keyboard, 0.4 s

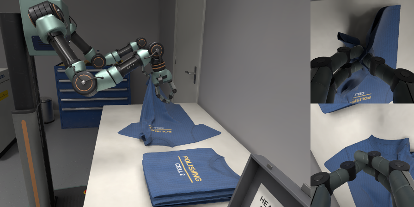R 63 300 983, 28 96 4, -96 28 3, 0, tips 0 -4 141, 12 -3 142, -12 8 146. L -34 300 1604, 27 96 4, 96 -27 -2, 0, tips 0 8 146, 12 -6 146, -12 -5 147. Base. Camera 559, 1 31 95, 100 -2 0

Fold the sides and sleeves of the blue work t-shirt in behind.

R> d11 r12 w2 l1 middle 0 -2 0 L> d11 r13 w2 l1
